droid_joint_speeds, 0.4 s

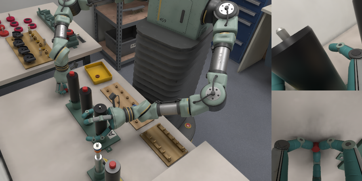R joints 75 47 -101 85 -121 79 132, 518 -320 3, 0 0 -100, 41 91 0, 15, tips 0 -18 132, 12 7 132, -13 8 132. L joints 59 25 -94 81 -49 -41 -131, 677 -5 143, 83 -55 1, -55 -83 0, 84, tips 0 40 144, 44 -24 146, -52 -29 146. Torso joints 327. Base. Camera 1047 434 871, -61 -39 -69, -59 81 7

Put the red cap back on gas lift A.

[0.02, 0.01, 0.00, 0.01, 0.00, 0.02, 0.00, 1.00, 0.000, 0.008, -0.006, -0.010, -0.006, -0.009, 0.010, -0.006, -0.010, 0.00, 0.00, 0.00, -0.01, 0.00, 0.00, 0.00, 0.25, 0.000, 0.002, 0.004, -0.020, 0.007, 0.009, 0.014, 0.008, 0.006, 0.000, 0.000, 0.000, 0.000]
